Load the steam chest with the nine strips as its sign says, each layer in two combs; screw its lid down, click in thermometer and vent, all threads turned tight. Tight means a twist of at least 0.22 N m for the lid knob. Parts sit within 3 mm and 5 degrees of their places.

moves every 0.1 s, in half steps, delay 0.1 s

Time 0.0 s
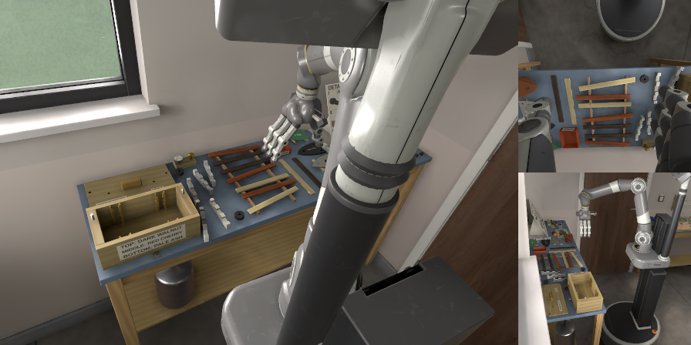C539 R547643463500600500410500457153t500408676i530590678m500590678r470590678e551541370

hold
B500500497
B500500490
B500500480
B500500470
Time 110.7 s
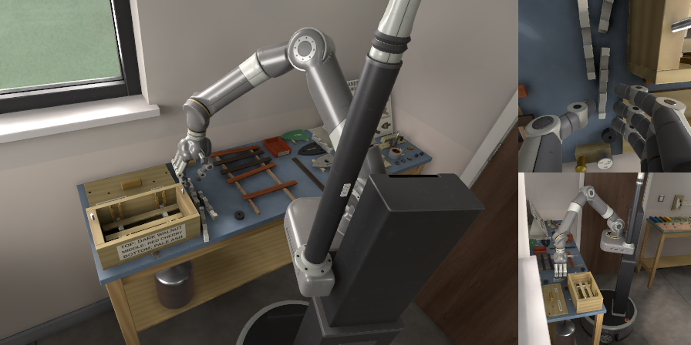C539 R462698480489599495409488460026t500474676i530522678m500523679r470523678e544568460

R499516498i500501501
R497532499
R497538499
R498534501
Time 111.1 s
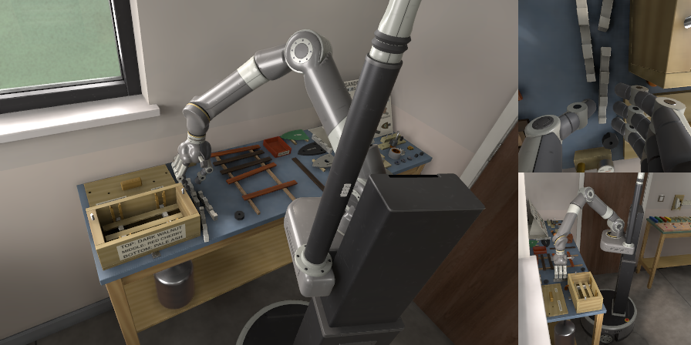C539 R462703480489599495409488460026t500474676i530523679m500523679r470523678e542570461

R502530499
R500526500
R500516500
hold
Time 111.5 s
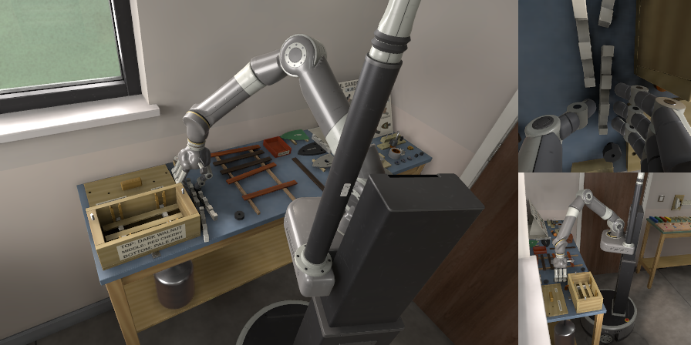C539 R462709479489599495409488460026t500475676i530524679m500523679r470523678e540574463

R500502500
hold
Rt500504500i500494500m500494500r500495500
Rt500505500
Rt500505500i500493500m500494500r500494500
Rt500505500i500493499m500493499r500494500
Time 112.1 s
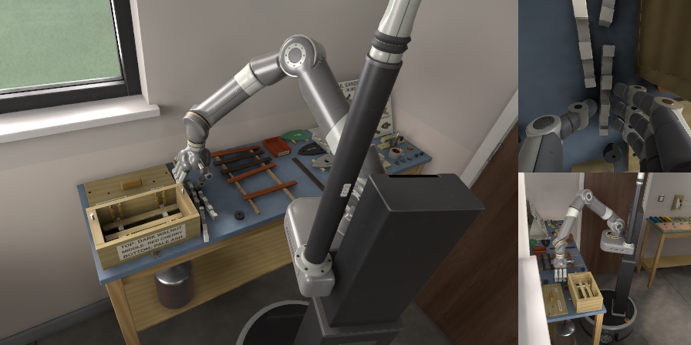C539 R462709480489599495409488460020t500477676i530520679m500520679r470520678e539574463

Rt500505500i500493499m500494499r500494500
Rt500505500i500494500m500494500r500494500
Rt500501500i500499500m500499500r500499500
Rt500506497i500498498m500498498r500497498
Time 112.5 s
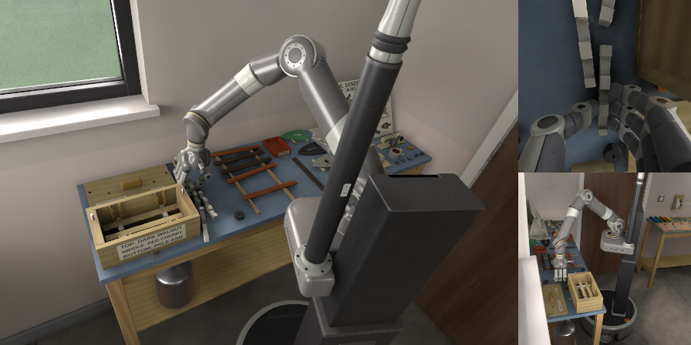C539 R462709480489599495409488460011t500480677i530514679m500514679r470515679e539574463

Rt500511495i500495497m500495497r500495497
Rt500514494i500493497m500493497r500493497
hold
R500492500
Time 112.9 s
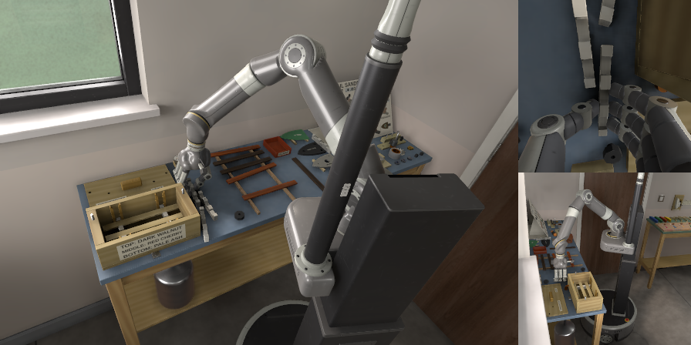C539 R462709479489599495409488460010t500482675i530514678m500514678r470514678e539574463

R500482500
R500470500
R503462501
R503458501
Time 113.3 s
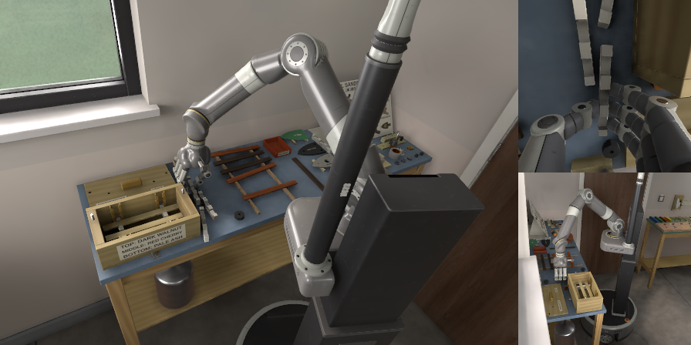C539 R461706479489599495409488460010t500482675i530514678m500514678r470514678e541572462

R500460500
R499476498
R500492500
R500500500
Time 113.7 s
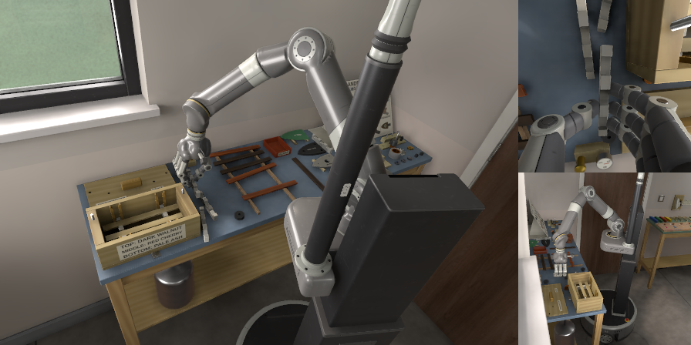C539 R462698479489599495409488460010t500482675i530514678m500514678r470514678e544568460

hold
R500496500
R500476500
R500452500
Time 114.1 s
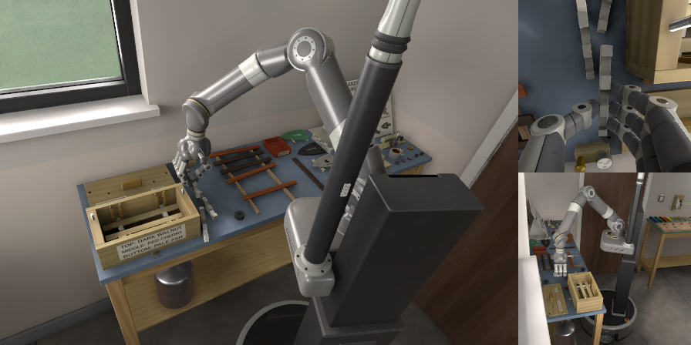C539 R462697479489599495409488460010t500482675i530514678m500514678r470514678e544567459

R497426495
R491410487498498501500
R474412469
R461426448500498500500
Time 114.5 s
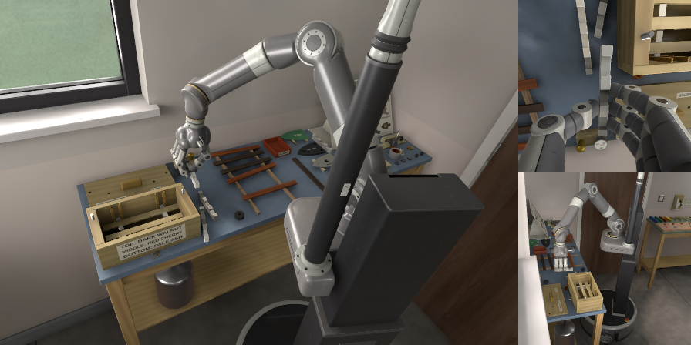C539 R460683478488599495409487460010t500482675i530514678m500514678r470514678e548562455

R446454429500496500500
R437482421498496501500
R433506418498496501500
R434518415498494501500
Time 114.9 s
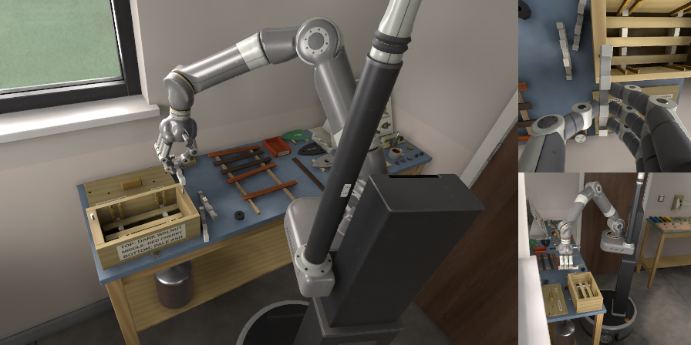C539 R449672464488599494410487458010t500482675i530514678m500514678r470514678e544560448

R434522415
R435522417499496503500
R435522417497496504500
R437520416497496504500
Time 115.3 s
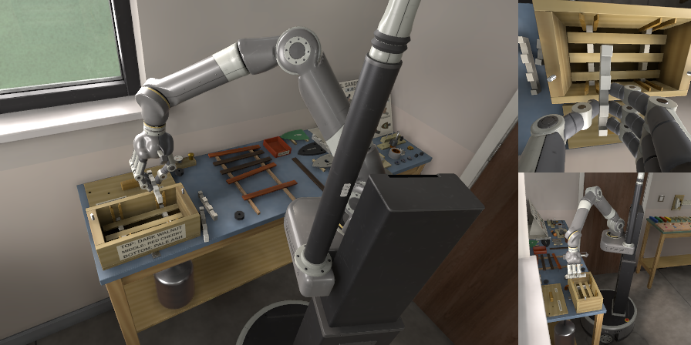C539 R435676445488599493412486455010t500482675i530514678m500514678r470514678e532565444

R437520418499496503500
R440518423499496503500
R452516440499496503500
R467510456
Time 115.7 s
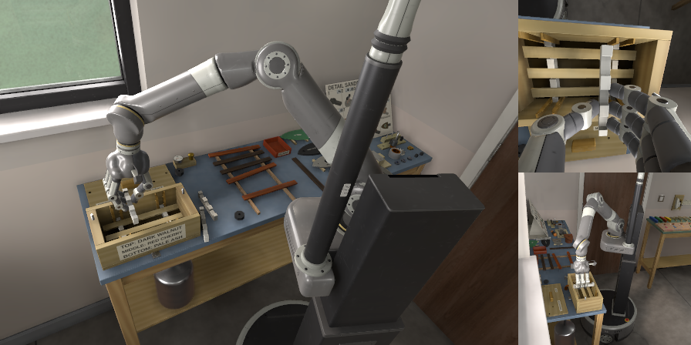C539 R421681428487599492414485452010t500482675i530514678m500514678r470514678e520573438

R483504477499498503500
hold
hold
hold
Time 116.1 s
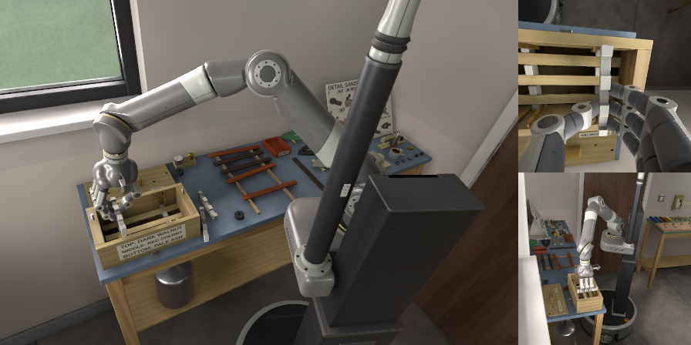C539 R416683421486599491414484451010t500482675i530514678m500514678r470514678e516576436

hold
hold
R500506500
R500514500
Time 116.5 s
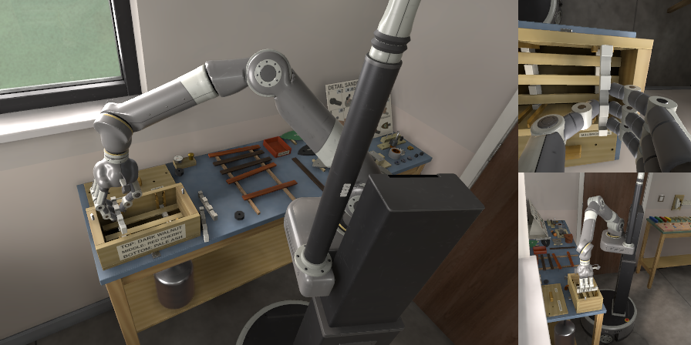C539 R416683422486599491415483451010t500482675i530514678m500514678r470514678e516576436

R500518500
R500516500
hold
hold
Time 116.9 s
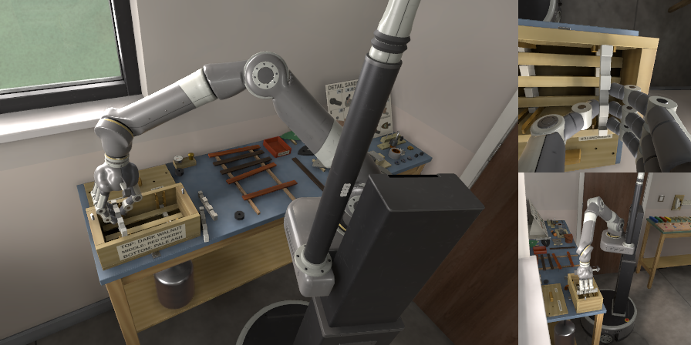C539 R416686422486599491415483451010t500482675i530514678m500514678r470514678e515577436

hold
hold
R503520501
R503542501
R500552500
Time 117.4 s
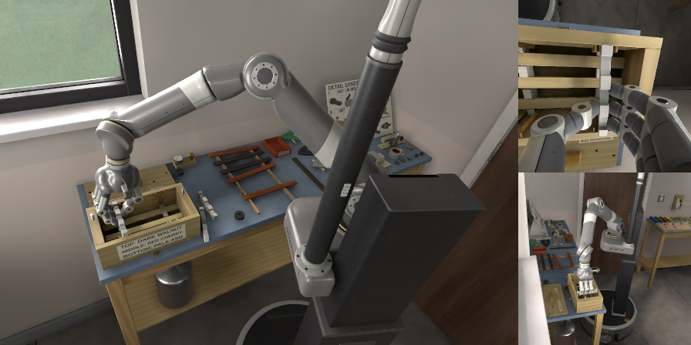C539 R416689422486599491414484451010t500482675i530514678m500514678r470514678e515578436

R497548499
R500538500
R502526499
R502514499
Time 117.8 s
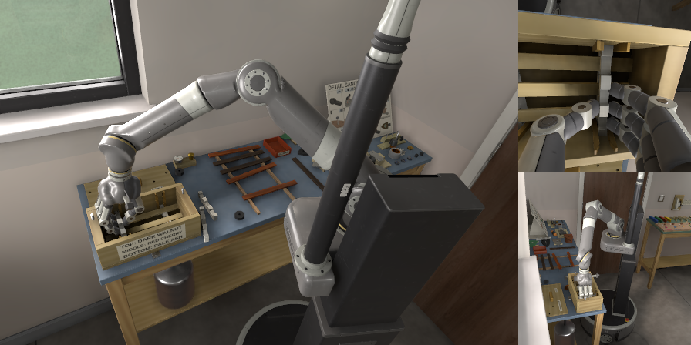C539 R416699422486599491414483451010t500482675i530514678m500514678r470514678e512583437

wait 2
Rt500509496i500494498m500495498r500495498
Rt500503499i500498499m500498499r500498499
Rt500499500i500501500m500501500r500501500
Rt500498500i500502500m500502500r500502500
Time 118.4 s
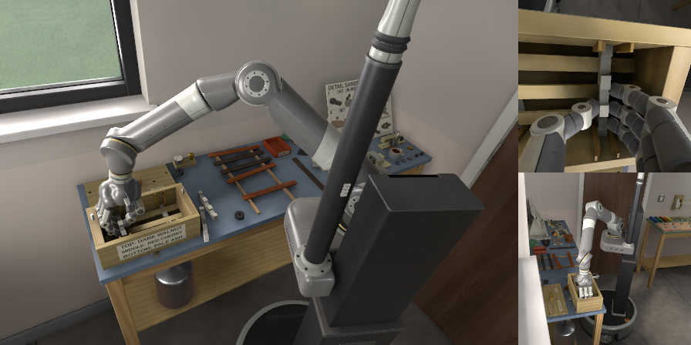C539 R416700421486599491415483451011t500481676i530514678m500514678r470514678e511583437

Rt500497500i500504500m500504500r500504500
Ri500503500m500503500r500503500
hold
Rt500499500i500503500m500502500r500502500
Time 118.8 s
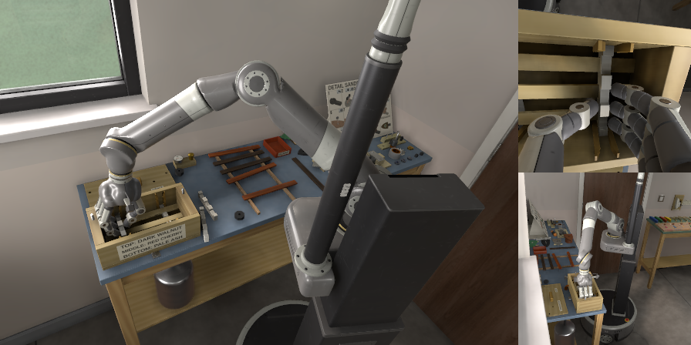C539 R416700422486599491415483451018t500478676i530519678m500519678r470519678e511583437

Rm500502500r500502500
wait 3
R500478500
R500454500
R501438502
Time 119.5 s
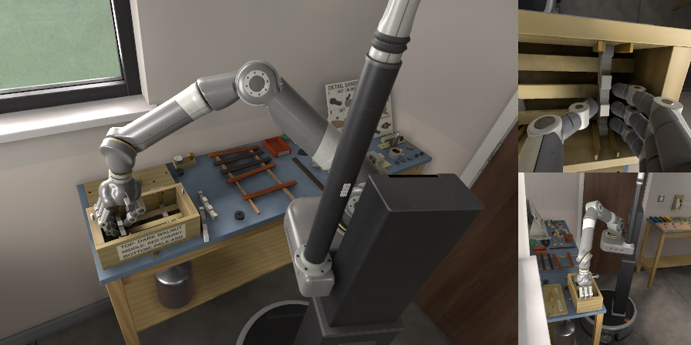C539 R416698422486599491415483451019t500478676i530520678m500520678r470520678e512583437

R504434503
R518442517
R539454534
R560470552
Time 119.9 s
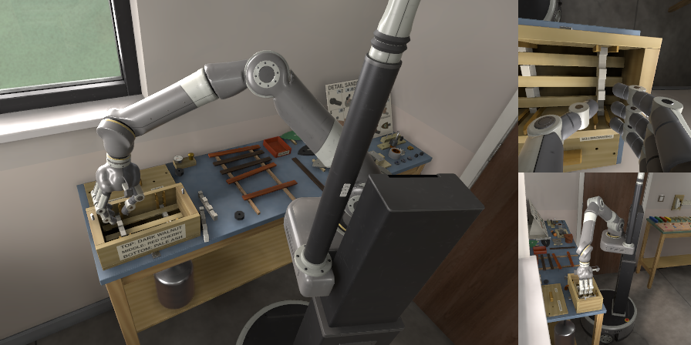C539 R417685423486599491415483451019t500478676i530520678m500520678r470520678e517576437

R574482565
R578488569
R579488571502498499500
R582488567
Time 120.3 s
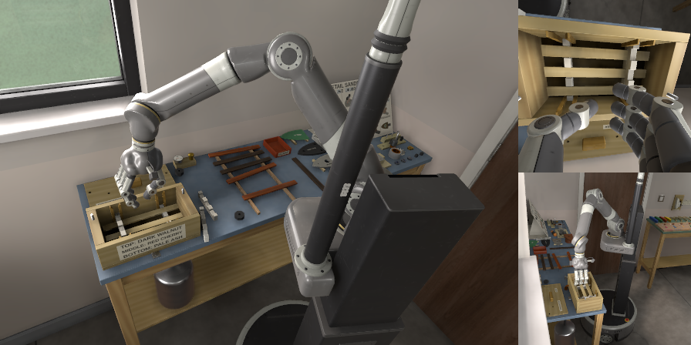C539 R432680436485599491415483451019t500478676i530520678m500520678r470520678e530566443

R583488565
R586490563
R588490557
R594488547499498498500
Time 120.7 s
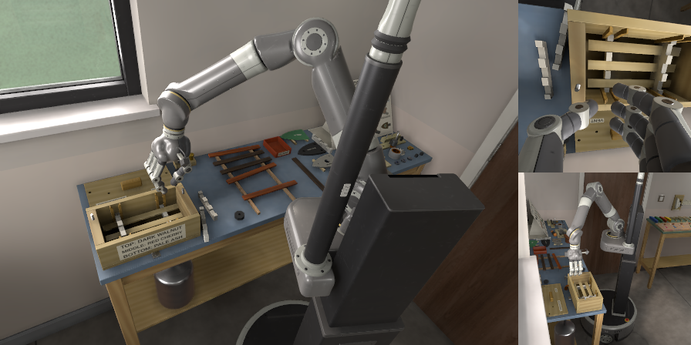C539 R451678451485599492415483450019t500478676i530520678m500520678r470520678e544558446

R597492536
R595512524
R587536514501500497500
R560564506
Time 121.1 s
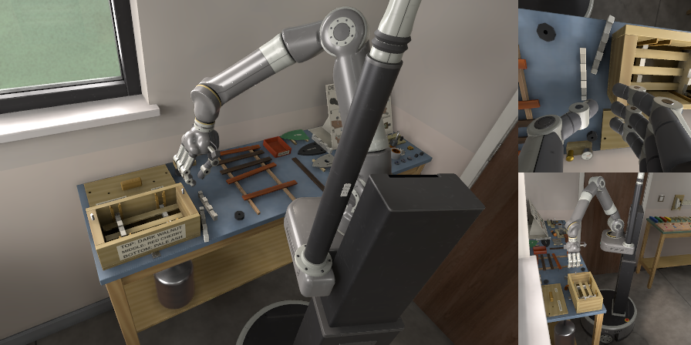C539 R471677459486599491416483449019t500478676i530520678m500520678r470520678e559551445

R531582504
R513576502
R503554501
R502528499
